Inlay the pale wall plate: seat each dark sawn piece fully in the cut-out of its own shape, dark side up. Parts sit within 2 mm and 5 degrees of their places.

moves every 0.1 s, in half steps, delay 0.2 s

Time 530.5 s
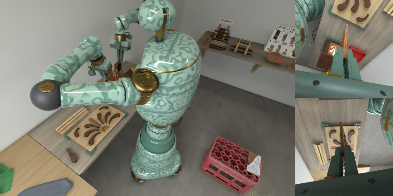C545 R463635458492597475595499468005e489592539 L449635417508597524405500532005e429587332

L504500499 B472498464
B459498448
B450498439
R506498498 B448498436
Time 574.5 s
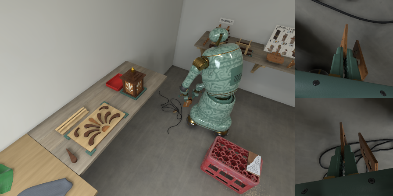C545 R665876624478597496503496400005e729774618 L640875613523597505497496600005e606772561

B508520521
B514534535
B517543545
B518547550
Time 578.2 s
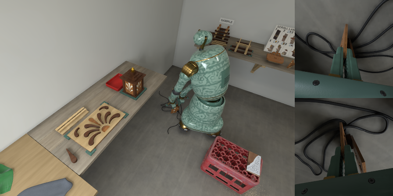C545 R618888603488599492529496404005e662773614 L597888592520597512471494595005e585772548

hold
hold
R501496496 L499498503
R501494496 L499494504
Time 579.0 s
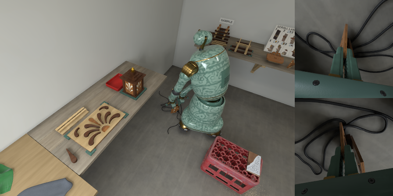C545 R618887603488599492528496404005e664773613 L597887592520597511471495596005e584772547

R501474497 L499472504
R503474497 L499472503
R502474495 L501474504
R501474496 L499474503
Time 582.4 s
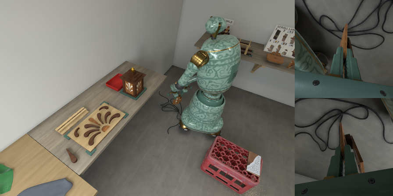C545 R618843603489599492528496404005e680743603 L597843592520597511471495596005e585740532

hold
hold
R501496496 L499496504
R501494496 L499494504
R501490496 L499490504
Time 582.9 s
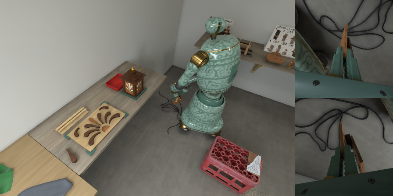C545 R618843603488599492529496404005e680743603 L597843592520597511471495596005e585740532

R501486497 L499486504
R501480497 L499480504
R502476495 L499476503
R501474496 L499474503
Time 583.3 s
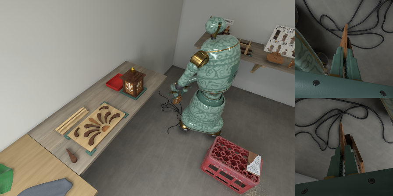C545 R618841603488599492529496404005e681743602 L597841592520597511471495596005e584740531

R501474496 L499472503
R501472496 L499472503
R501472496 L499470504
R501472496 L499470503
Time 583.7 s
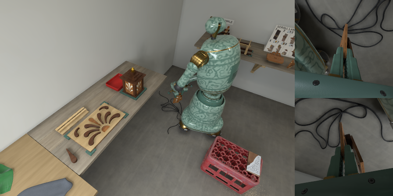C545 R618836603488599492529496404005e684743601 L597836592520597511471495596005e582740527

R501472497 L499470504
R501472497 L499470504
R503472497e513500502 L501472502
R501474497e511500502 L501474502
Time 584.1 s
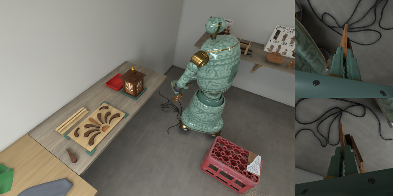C545 R618830603488599492529496404005e687743598 L597830592520597511471495596005e580739523

R501476497e508500499 L499476503
R501480496 L499478503
R501484496 L499482503
R501490496 L501488502
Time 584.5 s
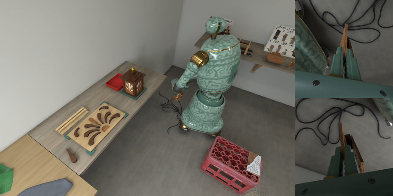C545 R618825603488599492529496404005e690743598 L597825592520597512471495595005e578738521

R501492497 L499492504
hold
hold
hold
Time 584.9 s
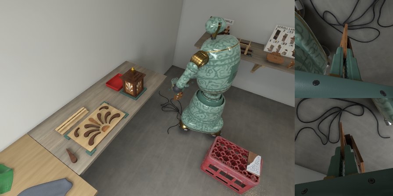C545 R618823603488599492529496404005e691743597 L597823592520597511471495596005e578738520

R499498496 L499496503
R499492496 L499492503
R499484496e498488501 L499484503e503486497
R499478498e498478501 L499476503e506474498
R499472498e498470501 L499470504e506466500
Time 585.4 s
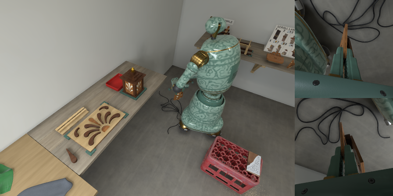C545 R618823603488599492529496404005e691743597 L597822592520597511471495596005e577738520

R501468496e498468501 L499466504e506464498
R499460496498500501500e499462498 L499460503e506458498
R501452497e501458497 L499452503e507454495
R501448497e501456496 L501448502e506452493
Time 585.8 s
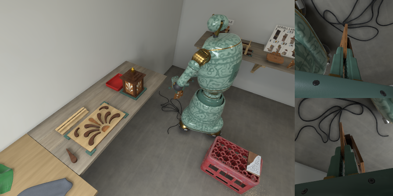C545 R618817603488599492529496404005e690737597 L597816592520597511471495596005e578732520

R501446497e501458497 L501446502e504452492
R501452496e499458503 L501452502e505454496
R501456496e499458509 L501454502e507454495
R501458497e498458507 L501456502e508454497
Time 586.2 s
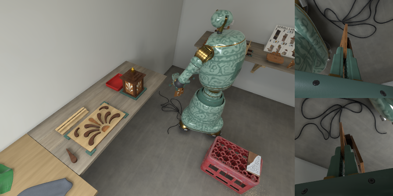C545 R618806604488599493529497404005e691728596 L596806592520597512471494595005e579722520

R501458497e499458503 L501458504504498501500e508454497
R501458496e498458501 L501458502e508454497
R501458496497498499500e496456499 L501458502e510454498
R501458496e496456499 L501456502e510454498
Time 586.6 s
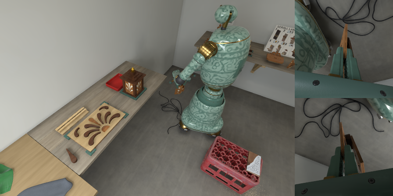C545 R618797604487599493529496404005e691719597 L596797592520597512471494596005e580712520

R501454496e497456499 L501454502e508454499
R501456496e497456499 L501456502e508454499
R501460496e497456499 L501460502e511456500
R501456497e497456499 L499456504e508456499
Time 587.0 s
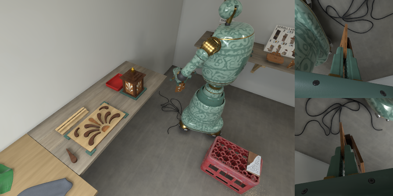C545 R618788604488599493529497404005e691710596 L596788592520597512471494595005e582702520

R501456496e498456501 L499456503e508456499
R501458496e499456503 L501456502e508454499
R501460496e498456505 L501458502e508456499
R501458496e498456507 L501458502e508456499
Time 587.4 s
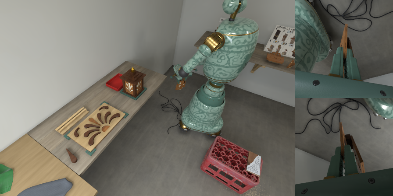C545 R618779604488599493529497404005e691701596 L596779592520597512471494595005e584692520

R502456495e499456504 L501456502e508456499
R501456497e499454503 L501456502e508454499
R501458496e496454501 L501458502e509454501
R501456496e496454501 L501456504e508456499
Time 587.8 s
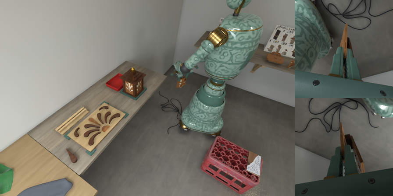C545 R618770604488599493529497404005e691691597 L597770592520597512471494595005e585683521

R501456496e497454499 L501456502e508456499
R501454496e497454499 L501454502e508456497
R501456496e496454499 L501458502e508456499
R501456496e496454499 L501456502e508456499
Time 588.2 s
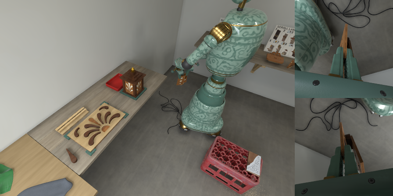C545 R618761604488599493529497404005e691681597 L597761592520597512471494596005e587673521

R501456496e496454499 L501456502e508456499
R501456496e496454499 L501454502e508456499
R501456496e496454499 L501456502e508456499
R501454497e496454501 L499454503e506456500
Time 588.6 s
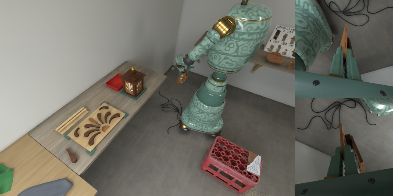C545 R618752603488599493529497404005e691672597 L597752592520597512471494596005e589663521

R501456496e496454501 L499456503e506456500
R501458496e496454499 L501458502e506456500
R501456496e496454499 L501456502e506456500
R501454497e496454499 L501454502e506456500
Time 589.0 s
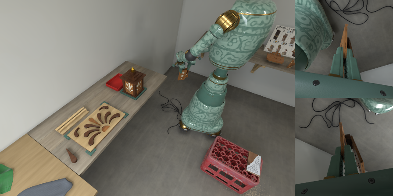C545 R618743603488599493529497404005e691662596 L597742592520597512471494596005e590653522

R501454497496498499500e496452501 L501454502502498499500e508456499
R501456496e496454501 L501456502e508456499
R501458496e494454502 L501458502e506458500
R501462496e494454502 L501462502e509458501
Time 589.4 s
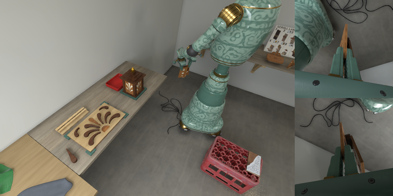C545 R618734603488599492529496404005e690652596 L597733592520597512471494595005e591644522

R501468497e491452503 L501468502e512458504
R501474497e492464503 L501474502e510468503
R501482496e496478501 L501482504e506482498
R501488496e497490499 L501488504e503492497
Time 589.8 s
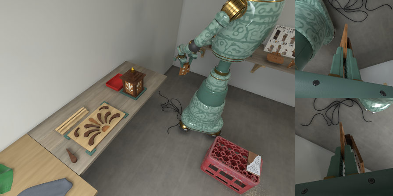C545 R618726603488599492529496404005e689642596 L597725592520597512471495595005e593634523

Re498496501 Le501498496
hold
hold
L499498503
